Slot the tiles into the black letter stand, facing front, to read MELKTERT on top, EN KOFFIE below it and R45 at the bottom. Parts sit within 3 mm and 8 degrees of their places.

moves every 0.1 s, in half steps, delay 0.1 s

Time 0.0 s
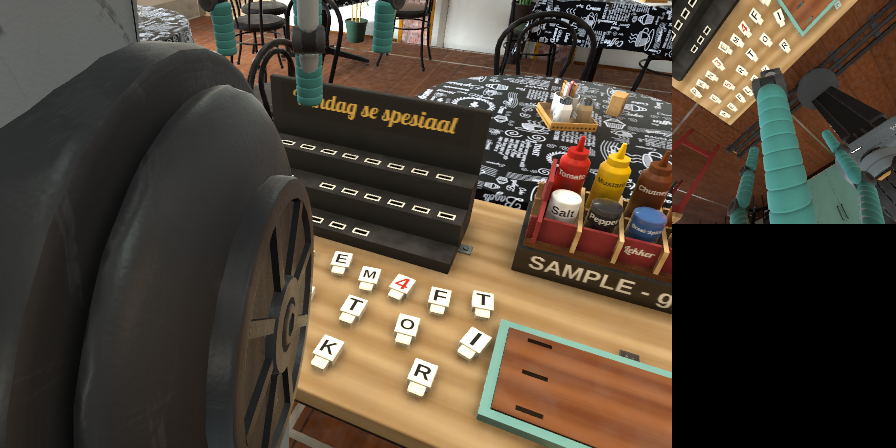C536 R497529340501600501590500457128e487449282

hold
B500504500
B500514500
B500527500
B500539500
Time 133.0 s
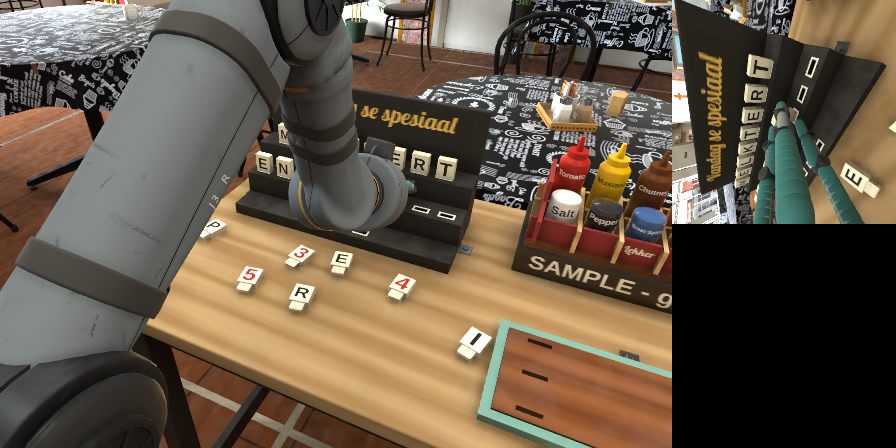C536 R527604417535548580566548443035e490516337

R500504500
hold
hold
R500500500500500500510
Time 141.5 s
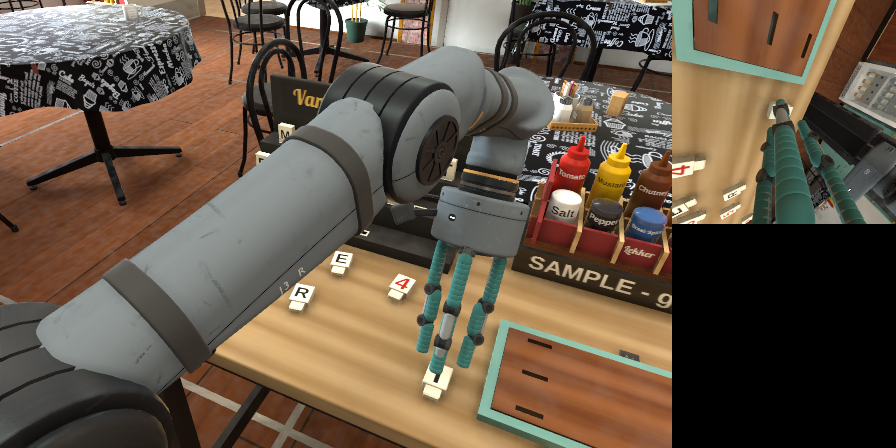C536 R536619345480588457559476423044e512542335

R502520500502500500491
R500510498
R500502500500500500500
hold
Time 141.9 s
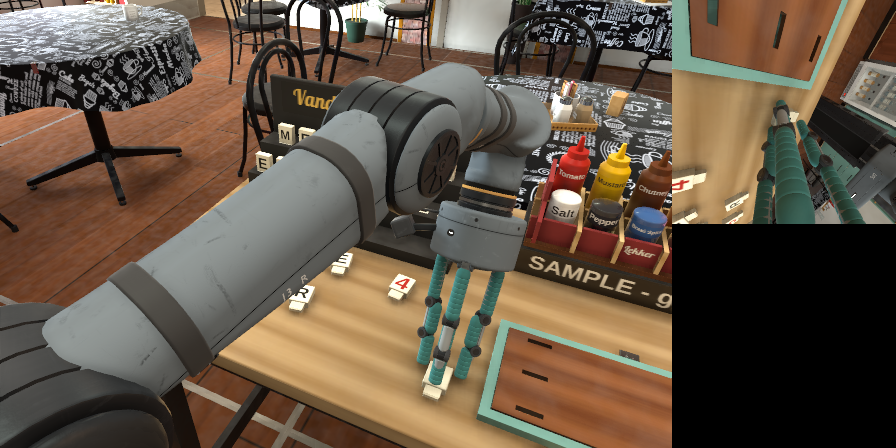C536 R536622345480588458559477423037e512543335

R500498502500500500490
R502490500504500499500
R501480504511500494500e500446478
R497466516524500488500e492406452
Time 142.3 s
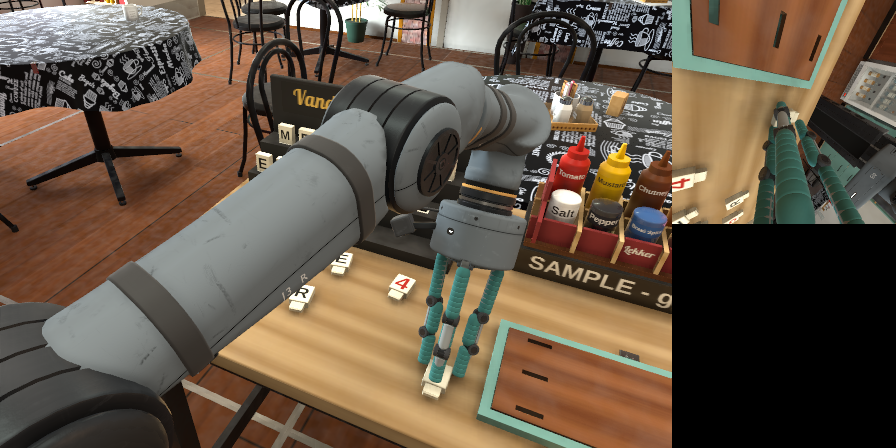C536 R537621345481589460559478422036e512538333

R492454531540500483500
R489442553550502481500
R487438575555502479500
R489440594555502479500
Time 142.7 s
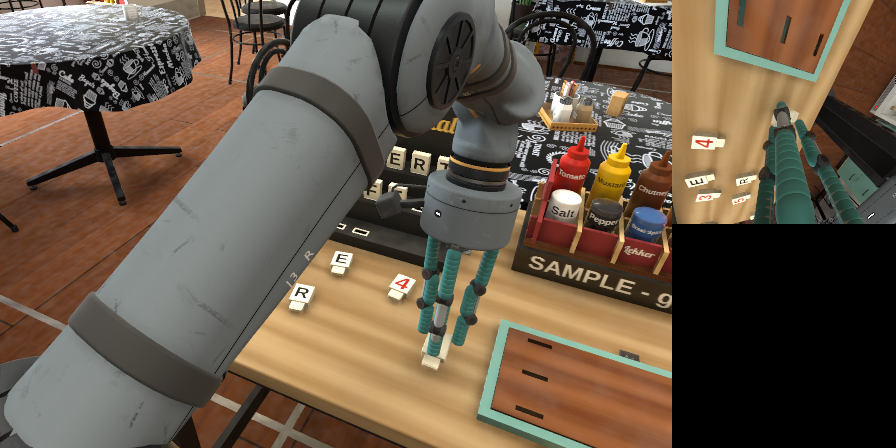C536 R535610354495599488556493418035e505513318

R491446604555500477500
R495454609555500477500
R496458613555500477500
R500464616555500477500
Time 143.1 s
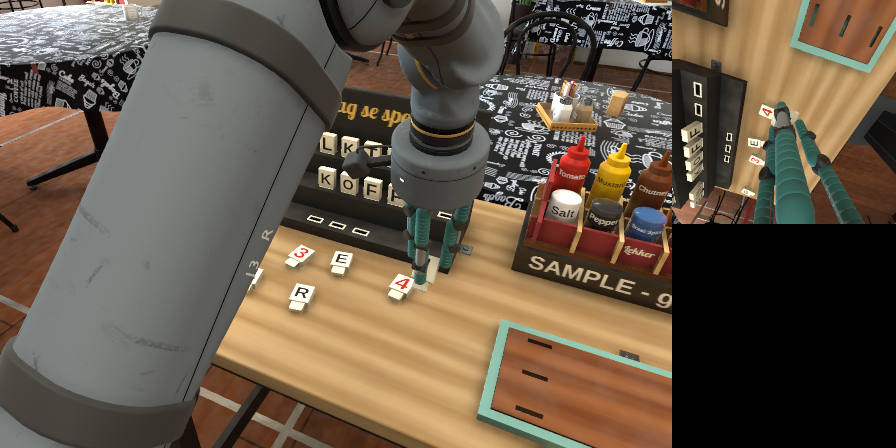C536 R533599377512595528557516419035e496504310

R504472616555500475500
R509484609555500475500
R511494599555500477500
R516506580551500479500e507548530
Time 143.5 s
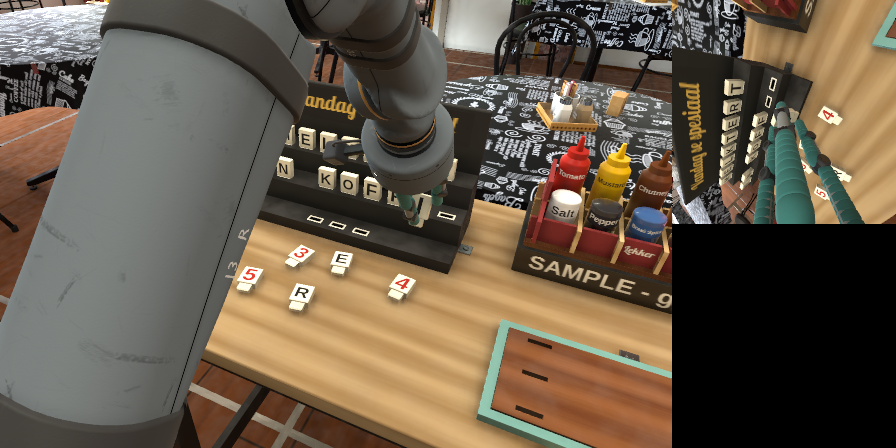C536 R534594401528573562562536430035e494507313

R516516560544500481500
R511520541531500485500
R508516522518500489500
R504514509509498496500
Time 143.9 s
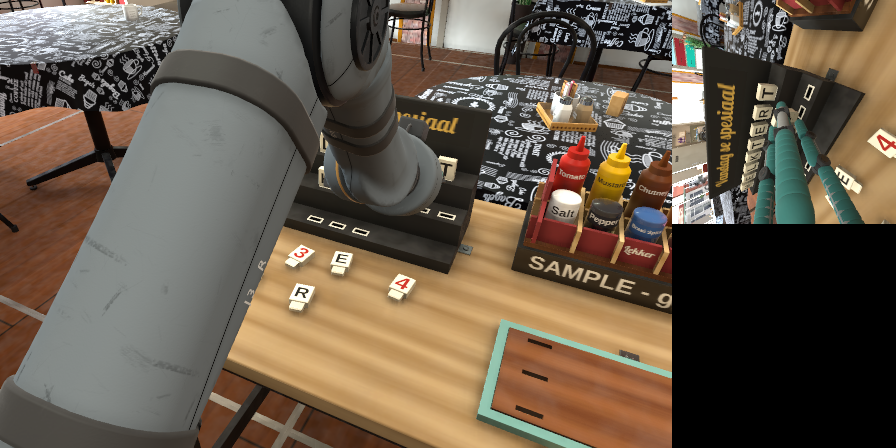C536 R537597412536550579566546441035e496517319

R502512502
R500508500500500500500
R500506500
hold
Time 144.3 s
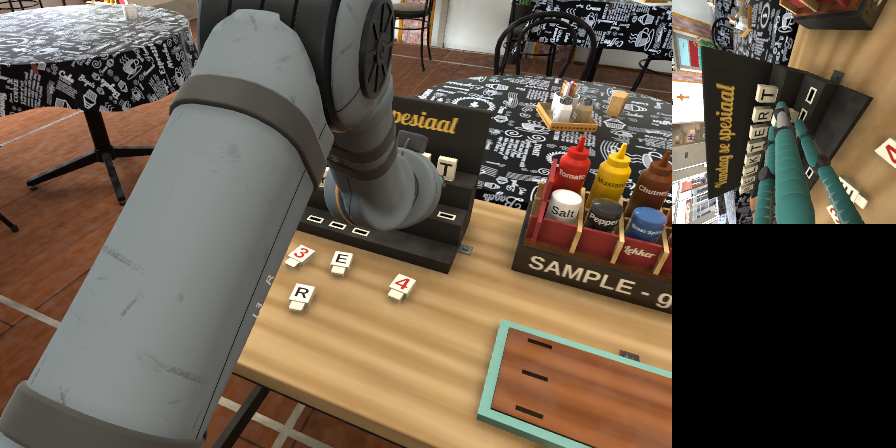C536 R537599413536547581567547443035e496519319

hold
hold
R500510500498500498500
R498520498
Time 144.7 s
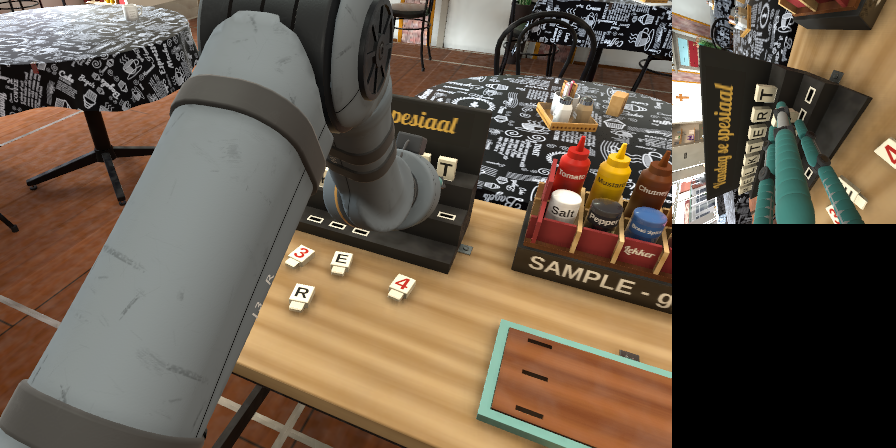C536 R537600413536547580568546442035e496520320

R500522500
R500520498
R500518498
R500518500498500500500
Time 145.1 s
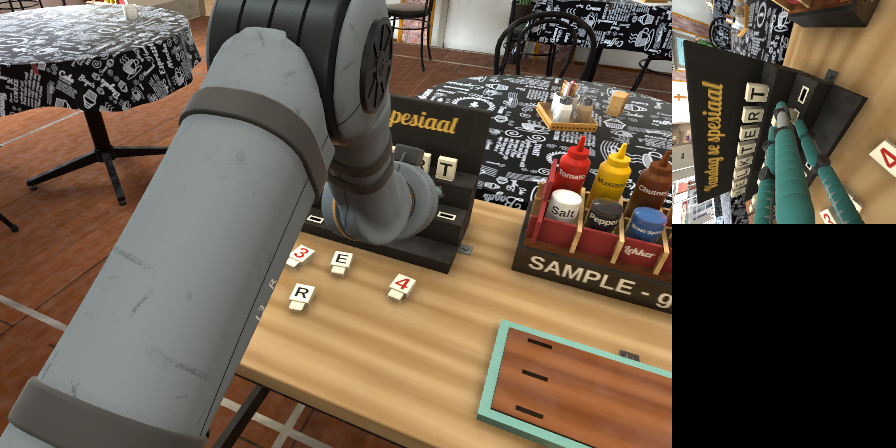C536 R537604412536547580568546442035e497522321

R500512500
hold
R502504500
hold
R502504500500500500510
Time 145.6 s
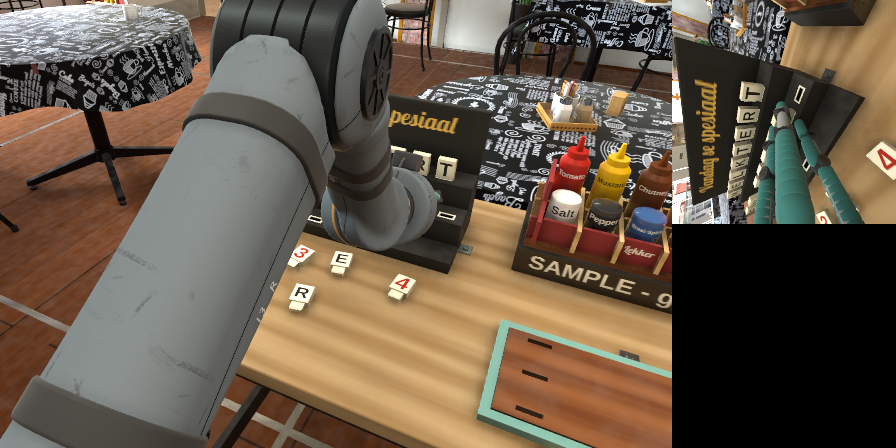C536 R537605412537548580568545442035e497523322

R502504500500500500504
R500502500498500502500
R497496493491500504500
R491488482483498505504
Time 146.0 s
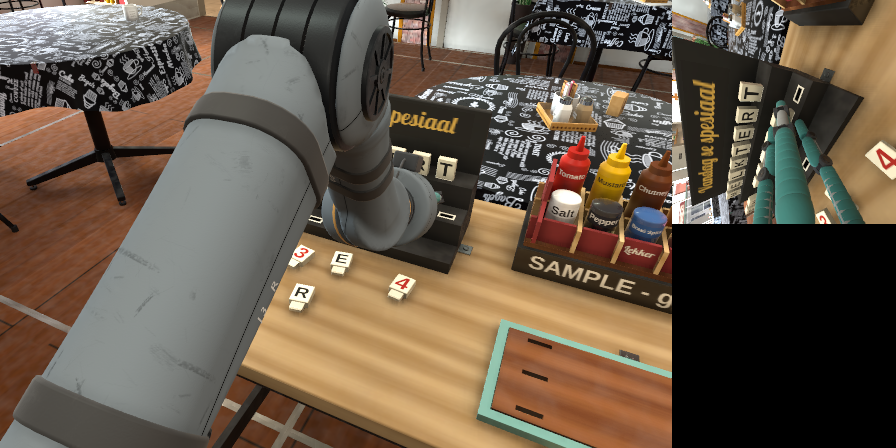C536 R537605412536550579567545441039e497522321

R475480467470494509500
R457478458457492515500
R434492452450492517500
R410510456448490517500
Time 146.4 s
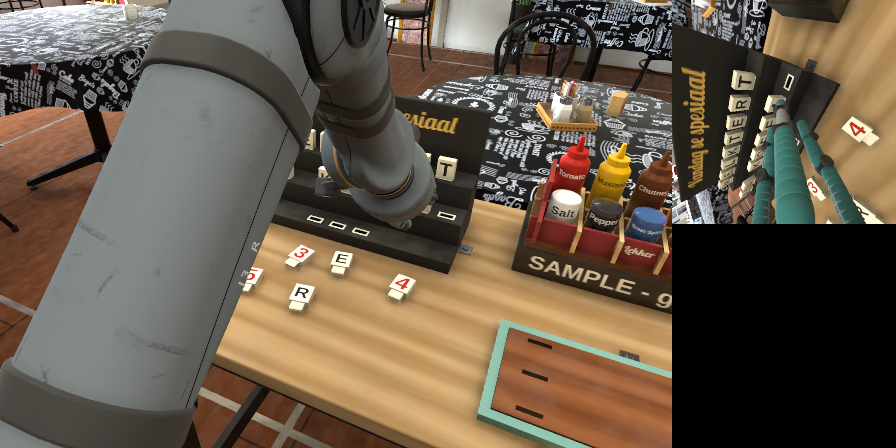C536 R528602403526573563567533433044e492508318

R404530467448490517500
R413542474446490517500
R433546480446492517500
R452546485447492515500
